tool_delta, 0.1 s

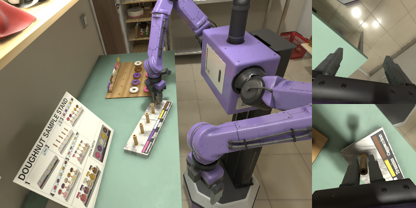R -62 720 878, 0 100 0, 76 0 -65, 23. L 82 609 321, 0 100 0, 51 0 -86, 94. Base. Camera 780, -6 65 76, 100 10 0

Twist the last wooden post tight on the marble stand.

R500500500500500424500 L500500500 B500500500
